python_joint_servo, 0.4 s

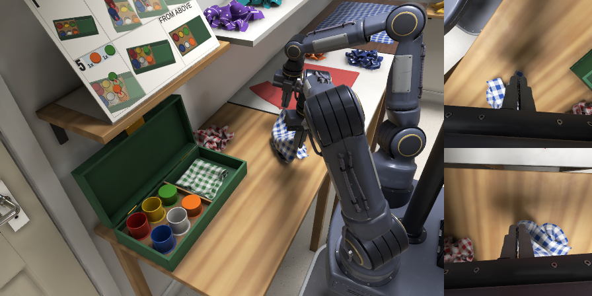R joints -30 14 -33 98 -14 62 -93, 456 -264 126, 14 0 -99, -99 -10 -14, 2. L joints -36 28 22 101 -30 69 15, 333 -59 125, 14 0 -99, 81 57 12, 2. Torso joints 330. Base. Camera 93 744 802, 42 -65 -64, -87 -49 -8
right.servo_j([-0.517, 0.243, -0.569, 1.706, -0.237, 1.085, -1.625])
right.gripper.move(0.002)
left.servo_j([-0.629, 0.492, 0.388, 1.758, -0.526, 1.208, 0.269])
left.gripper.move(0.002)
torso.move(0.330)
base.move(0.000, 0.000, 0.000)

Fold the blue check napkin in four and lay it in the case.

right.servo_j([-0.613, 0.014, -0.545, 1.797, -0.375, 1.185, -1.507])
right.gripper.move(0.004)
left.servo_j([-0.615, 0.390, 0.450, 1.748, -0.515, 1.300, 0.062])
left.gripper.move(0.004)
